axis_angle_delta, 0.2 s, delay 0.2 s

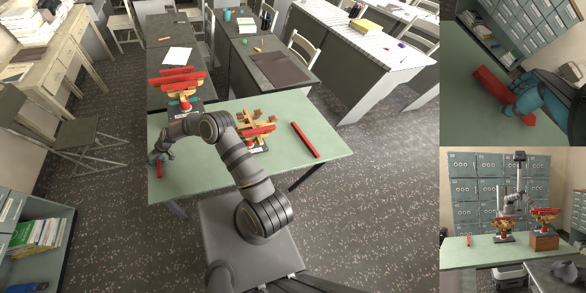R 459 351 20, 0 0 -100, 3 100 0, 36, tips 13 15 104, 18 63 105, 4 64 105. Base. Head -15 57. Camera 8 141 762, 53 -14 -84, -26 -97 0

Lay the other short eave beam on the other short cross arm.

position: 0.1 0.0 -0.1; rotation: 0.03 -0.93 -0.36 0.1; gripper: 2.2; thumb: 0.1 1.1 0.0; index: 0.0 -1.0 0.0; middle: 0.0 -1.0 0.0
base: 0.0 0.0 0.0
